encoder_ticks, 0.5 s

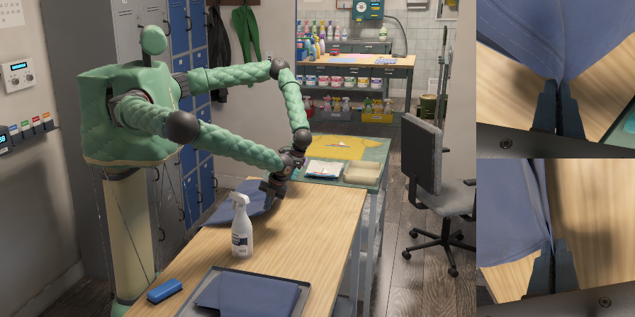R joints 101 41 -125 104 -71 69 -37, 693 -212 942, -31 3 -95, 95 -1 -31, 3. L joints 100 33 -124 102 110 -69 83, 698 134 942, -32 0 -95, -41 90 14, 3. Torso joints 782. Base. Camera 1237 -2026 1861, -32 88 -35, 94 33 -3
3192,2518,627,3229,1239,2839,1627,3,3182,2429,641,3206,3299,1258,2995,3,782,0,0,2048

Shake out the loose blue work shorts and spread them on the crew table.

3168,2481,638,3133,1213,2809,1586,0,3165,2394,641,3111,3272,1285,2992,0,781,0,0,2048
